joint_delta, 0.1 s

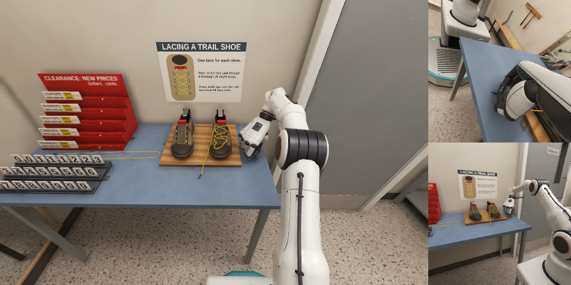R joints 9 46 57 -29 137 166, 634 -21 3, 0 2 -100, -70 71 1, 0, tips 23 58 154, 26 75 157, 9 64 89, -14 60 80, -31 60 72. Torso joints 309. Base. Camera 28 158 587, 78 1 -63, 2 -100 0

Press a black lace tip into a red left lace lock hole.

R503489501486519487500t505519489i504482488m500500500r500500499l501500500 B500500500
